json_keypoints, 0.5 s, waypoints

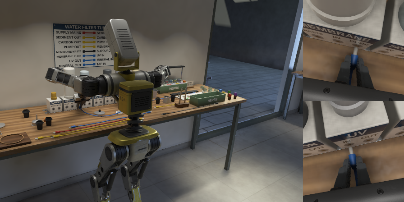R 530 -270 37, 50 -1 -87, -2 -100 0, 13. L 542 80 37, 50 -1 -87, -1 -100 0, 13. Base. Camera -1235 820 727, 74 -59 -31, -61 -79 7
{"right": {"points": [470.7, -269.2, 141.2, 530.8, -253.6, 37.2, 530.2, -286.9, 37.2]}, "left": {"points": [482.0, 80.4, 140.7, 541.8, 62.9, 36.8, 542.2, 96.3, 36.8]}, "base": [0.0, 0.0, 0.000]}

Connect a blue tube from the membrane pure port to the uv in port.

{"right": {"points": [477.4, -268.8, 145.0, 537.4, -259.8, 41.0, 537.0, -279.8, 41.0]}, "left": {"points": [490.2, 80.8, 145.1, 549.8, 66.2, 41.2, 550.4, 93.0, 41.2]}}
